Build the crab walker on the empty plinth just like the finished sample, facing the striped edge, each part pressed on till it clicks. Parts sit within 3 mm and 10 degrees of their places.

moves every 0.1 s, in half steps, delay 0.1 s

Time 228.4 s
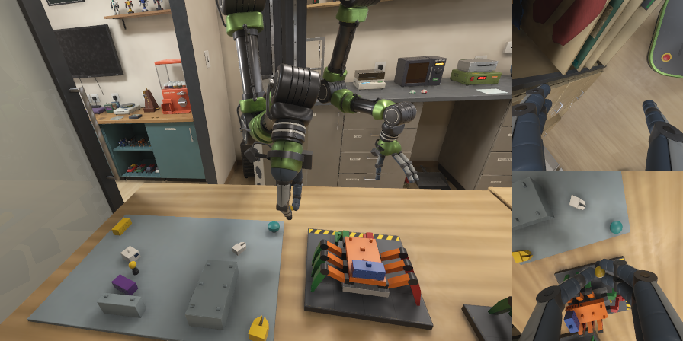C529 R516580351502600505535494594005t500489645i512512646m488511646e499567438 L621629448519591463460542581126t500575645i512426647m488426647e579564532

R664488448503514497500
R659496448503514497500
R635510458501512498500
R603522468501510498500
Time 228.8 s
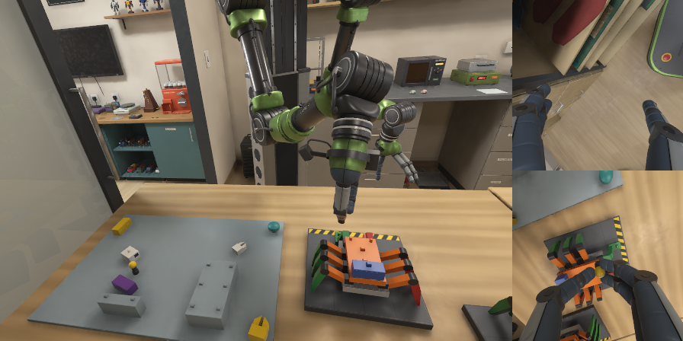C529 R541578342503600508542492590005t500489645i512512646m488511646e510562423 L621629448519591463460542581126t500575645i512426647m488426647e579564532

R562532481
R530532491
R510526498
R502516501
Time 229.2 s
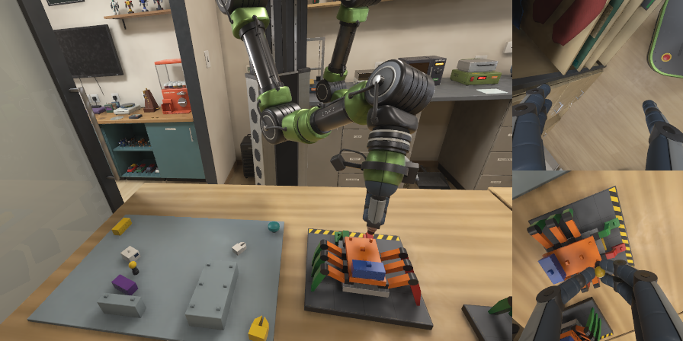C529 R552583338504600508545491589005t500489645i512512646m488511646e516559418 L621629448519591462460542581126t500575645i512426647m488426647e579564532

R499508502
hold
hold
R499500502
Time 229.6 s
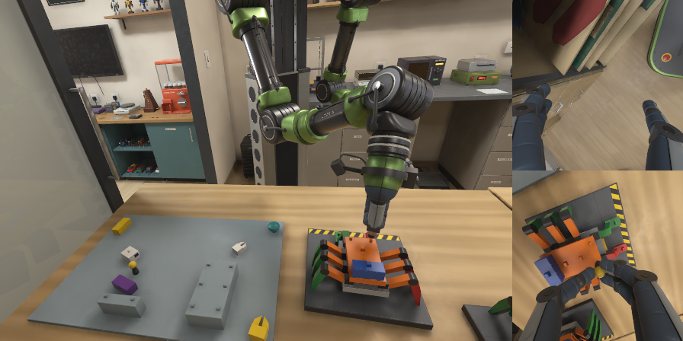C529 R552585338504600508545491589005t500489645i512512646m488511646e516559419 L621629448519591462459542581126t500575645i512426647m488426647e579564532

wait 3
R499500502498500499500
R499504502
R499506502497500497500
R500506500
R500508500
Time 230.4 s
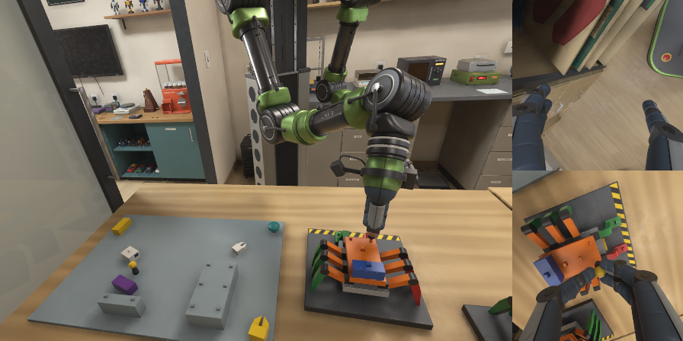C529 R552585338505600507545492589005t500489645i512512646m488511646e516559419 L621629448519591462460542581126t500575645i512426647m488426647e579564532

R500508500500500500500
R499508502
R499506502
R499504502
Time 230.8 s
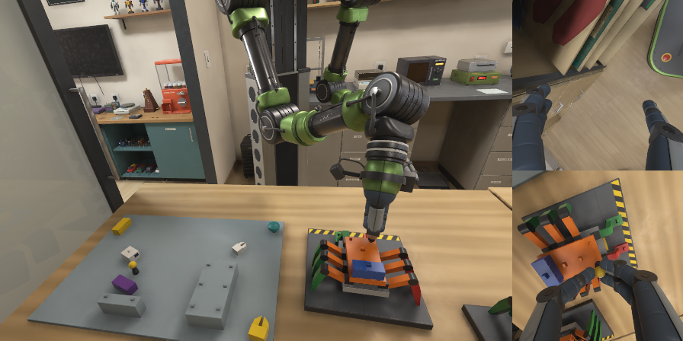C529 R552587338505600507545492589005t500489645i512512646m488511646e515560420 L621629448519591462460542581126t500575645i512426647m488426647e579564532

hold
hold
hold
Rt500505498i500495498m500495498
Rt500502499i500498499m500498499
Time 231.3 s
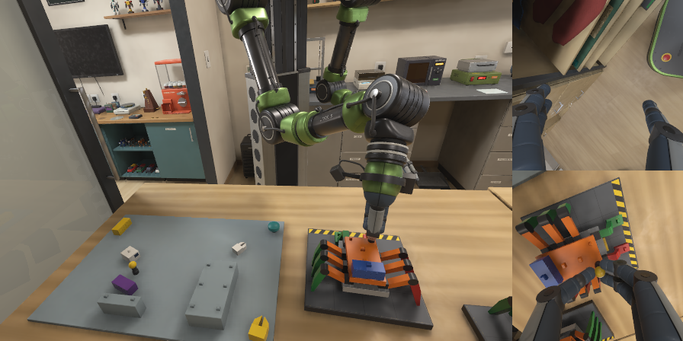C529 R552587338505600507545492589006t500489645i512512646m488511646e515560420 L621629448519591462460542581126t500575645i512426647m488426647e579564532

Rt500499500i500501500m500501500
Rt500498500i500502500m500502500
Rt500497500i500503500m500504500
R499496502t500497500i500503500
R499494502
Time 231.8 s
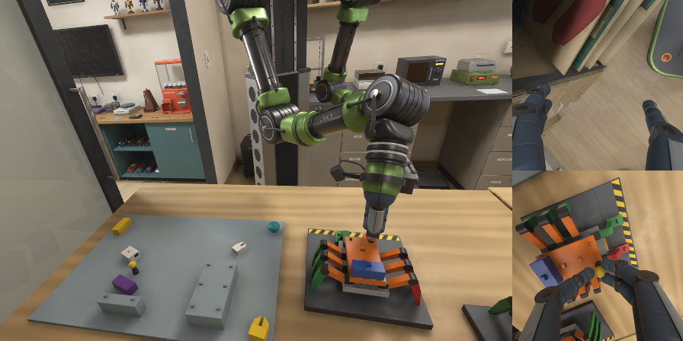C529 R552587338505600507545492589010t500486645i512514646m488513647e515560420 L621629448519591462460542581126t500575645i512426647m488426647e579564532

R499492502t500498500m500502500
R499486502
R499480502498500499500
R499476502497500503500t500499500
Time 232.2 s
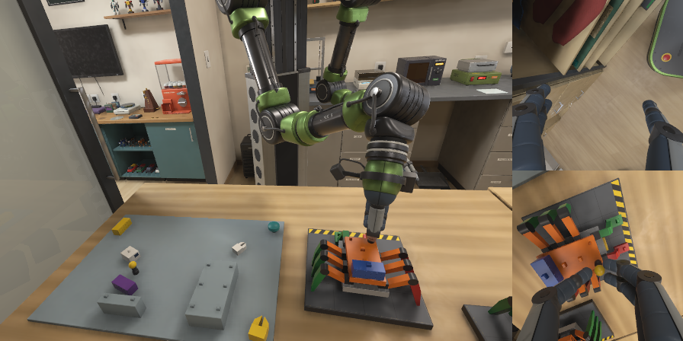C529 R552587338505600507545492589015t500484645i512516646m488516647e515559420 L621629448519591462460542581126t500575645i512426647m488426647e579564532

R501478503496500505500
R501486503496500505500
R501492503
hold
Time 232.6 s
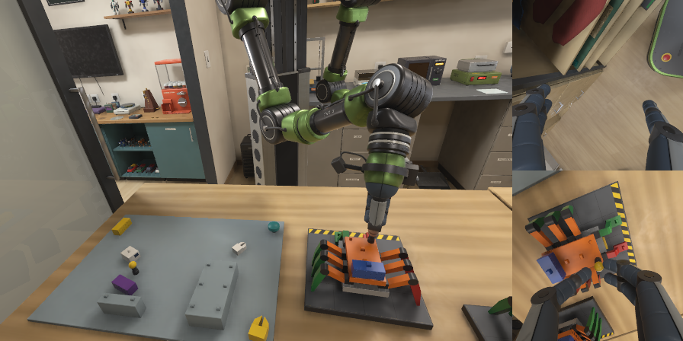C529 R552583338504600505545494589016t500483645i512516646m488516647e516559419 L621629448519591462460542581126t500575645i512426647m488426647e579564532

hold
hold
Rt500504500i500495500m500495500
hold
Rt500504500m500495500
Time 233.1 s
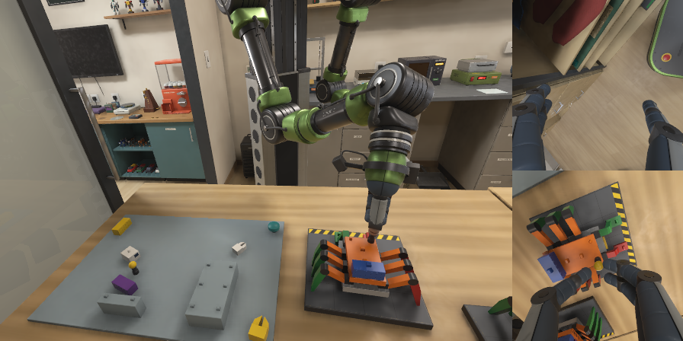C529 R552583338503600504545495589015t500483645i512515646m488516647e516559420 L621629448519591462460542581126t500575645i512426647m488426647e579564532

Rt500504500i500495500m500495500
Rt500504500i500495500m500495500
Rt500504500i500495500m500495500
Rt500504500i500495500m500495500
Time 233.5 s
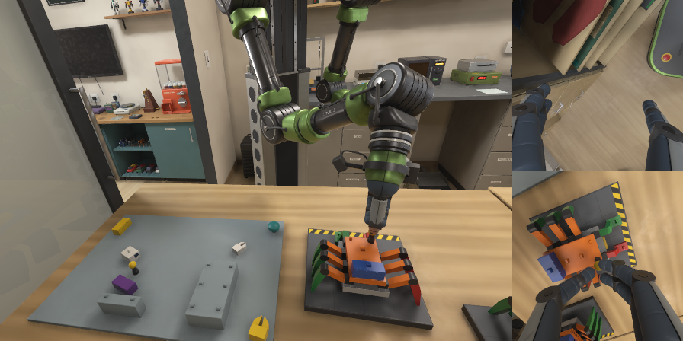C529 R552583338503600504545495589004t500489645i512509647m488509647e516559420 L621629448519591462460542581126t500575645i512426647m488426647e579564532

Rt500504500
Rt500501500i500499500m500499500
Rt500508496i500493497m500493497
Rt500519489i500484492m500484492
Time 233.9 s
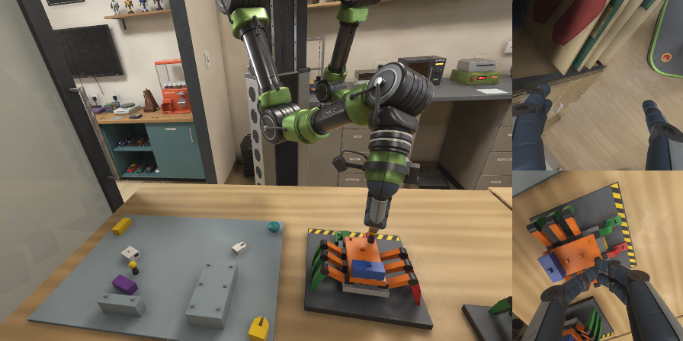C529 R552583338503600504545495589000t500493645i512505647m488505647e516559420 L621629448519591462460542581126t500575645i512426647m488426647e579564532

R499500502t500529481i500476486m500475486
R499502502t500523486i500481489m500481489
R499506502t500515492i500487493m500487493
R499510502t500506497i500493497m500493497
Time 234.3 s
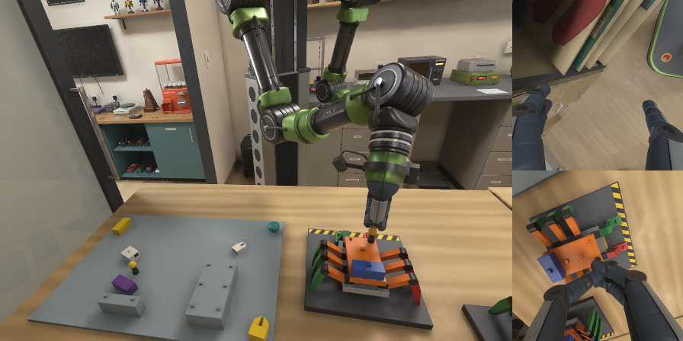C529 R552583338503600504545495589000t500500641i512500644m488499644e516559420 L621629448519591462460542581126t500575645i512426647m488426647e579564532

R499516502t500500499i500498499m500498499
R499520502t500495502i500503501m500503501
R498524504t500495502m500503501
R498528504t500501500i500498499m500498499
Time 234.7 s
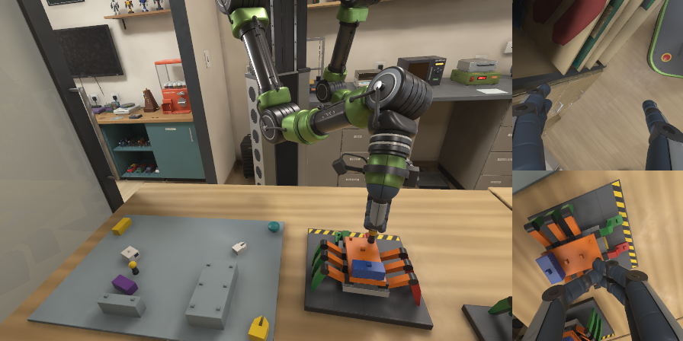C529 R553585338503600504545495589000t500499641i512501645m488502646e516559420 L621629448519591462460542581126t500575645i512426647m488426647e579564532

R498532504t500513493i500487494m500486493
R498532504t500522485i500478487m500477486
Rt500523484i500477486m500477485
R499530506t500521486
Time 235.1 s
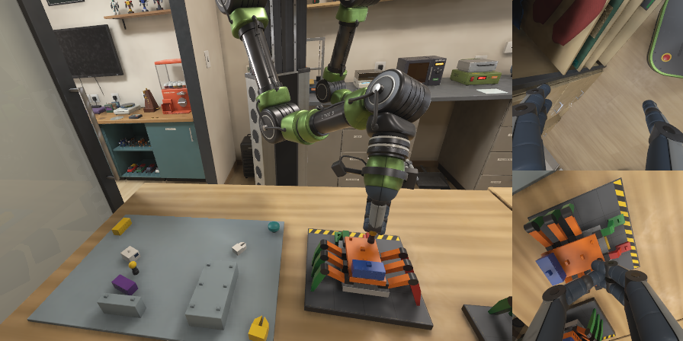C529 R552586338503600503545496589000t500502638i512499644m488499644e516559420 L621629448519591462460542581126t500575645i512426647m488426647e579564532

R501526509t500519488m500480488
Ri500482489
Rm500482489
hold
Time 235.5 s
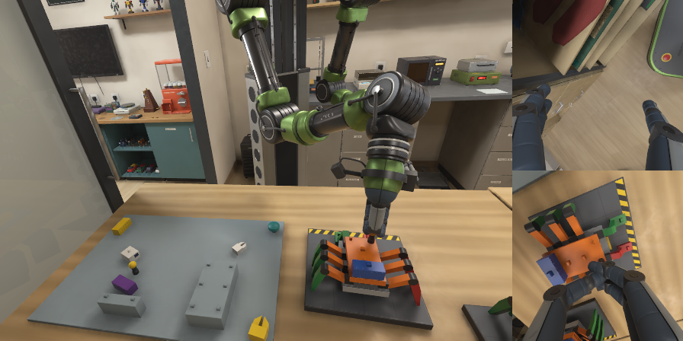C529 R552586337503600503545496589000t500504637i512496642m488496642e516559420 L621629448519591462460542581126t500575645i512426647m488426647e579564532

hold
R502512512i500484490
R502502512m500483490
R502490512t500517489i500486492
R497478507501502503500i500487492m500485490
R473462493500514500500t500506495i500497498m500495496
